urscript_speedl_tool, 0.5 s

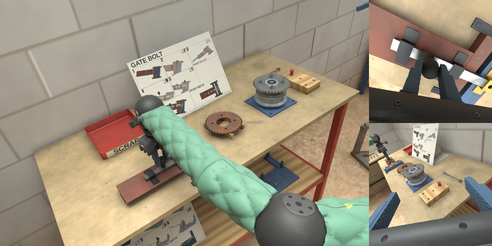R 715 475 1240, -96 27 -7, -5 8 100, 110. L -160 686 686, 0 100 0, 70 0 71, 27. Base. Camera 767, -7 62 78, 99 12 0

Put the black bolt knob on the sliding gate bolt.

speedl(in_tool([0.000, 0.000, 0.000, 0.00, 0.00, 0.00]), a=5) # right
rq_move(0) # right
speedl(in_tool([0.000, 0.000, 0.000, 0.01, 0.01, 2.06]), a=5) # left
rq_move(254) # left
set_base([0.000, 0.000, 0.000])
